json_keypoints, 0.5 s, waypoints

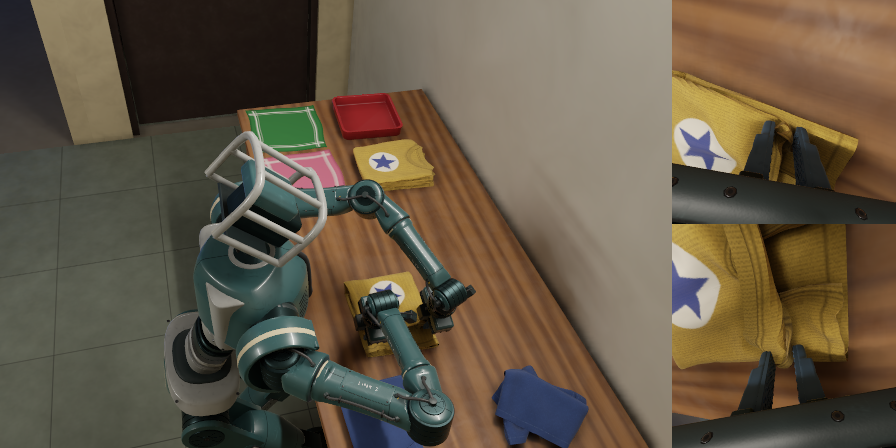R 302 -51 35, 1 33 -94, -1 -94 -33, 21. L 463 -53 35, 0 35 -94, 1 -94 -35, 21. Base. Camera -86 -942 1384, 22 67 -71, 96 -26 5
{"right": {"points": [301.0, -91.0, 148.2, 301.8, -31.7, 41.9, 301.5, -70.0, 28.3]}, "left": {"points": [463.1, -95.4, 147.4, 463.0, -71.9, 28.0, 462.7, -34.0, 42.4]}, "base": [0.0, 0.0, 0.000]}

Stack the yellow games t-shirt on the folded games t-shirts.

{"right": {"points": [305.3, -102.9, 157.1, 306.5, -83.4, 36.9, 306.1, -124.0, 37.2]}, "left": {"points": [462.7, -105.9, 156.1, 462.9, -125.0, 35.9, 462.9, -84.5, 36.3]}, "base": [0.0, 0.1, 0.000]}
